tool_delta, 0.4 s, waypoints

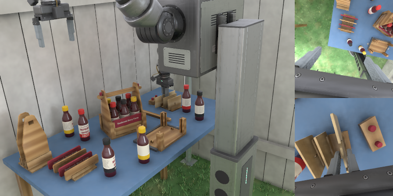R 78 675 1711, 0 100 1, -65 0 76, 17. L -323 169 1004, 0 100 0, 65 0 76, 110. Base. Camera 741, -2 37 93, 100 5 0

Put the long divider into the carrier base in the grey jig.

R500500500500500500483 L500500500 B500500500
